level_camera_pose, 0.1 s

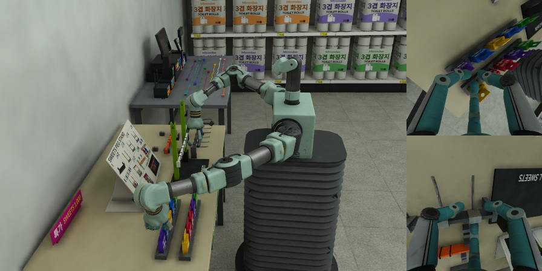R -74 986 1928, -2 98 -21, -59 -18 -79, 43, tips 0 -30 147, 26 14 147, -26 15 146. L -185 920 1157, 5 87 49, 9 -49 87, 15, tips 0 16 146, 13 -7 146, -13 -8 146. Base. Camera 1052, -1 44 90, 100 3 0
R481746732498598479441482421043t500500500i500500500m500500500 L454730539505587549509451587015t500500500i500500500m500500500 B500500500

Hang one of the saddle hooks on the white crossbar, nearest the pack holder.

R482746732498598479441482421034t500505500i495498500m504498500
